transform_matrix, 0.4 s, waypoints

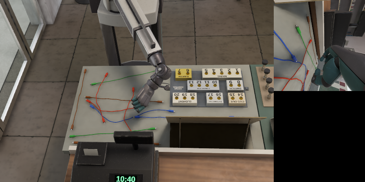R 676 153 102, -2 -76 -65, 100 -3 1, 12, tips 18 26 104, 18 69 105, 6 36 87, -9 31 79, -18 32 71. Base. Camera 1724 432 1484, -63 -15 -76, -13 99 -9
matrix: 0.024 1.000 -0.019 0.676 0.648 -0.030 -0.761 0.153 -0.761 0.006 -0.648 0.102; gripper: 0.012; thumb: 0.018 0.026 0.104; index: 0.018 0.069 0.105; middle: 0.006 0.036 0.087; ring: -0.009 0.031 0.079; little: -0.018 0.032 0.071
base: 0.000 0.000 0.000

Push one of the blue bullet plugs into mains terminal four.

matrix: 0.016 0.999 -0.028 0.675 0.644 -0.032 -0.765 0.153 -0.765 -0.006 -0.644 0.095; index: 0.018 0.070 0.105; ring: -0.009 0.031 0.078
